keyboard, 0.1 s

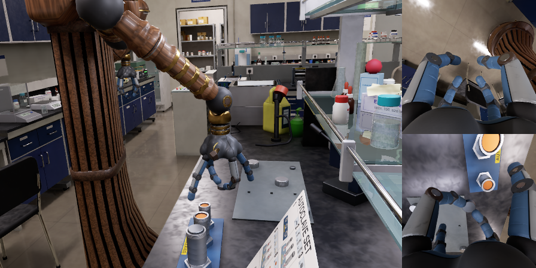R 49 461 991, 1 100 0, -52 0 85, 26, tips 0 -22 163, 116 0 177, 0 23 164, -116 0 177. L -483 322 2149, 0 100 0, 92 0 -38, 60, tips 0 40 179, 39 0 178, 0 -39 178, -39 0 178. Base. Camera 606, -1 27 96, 100 4 0

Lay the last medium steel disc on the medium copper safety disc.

R> a12 r2 s19 x15 L> x1
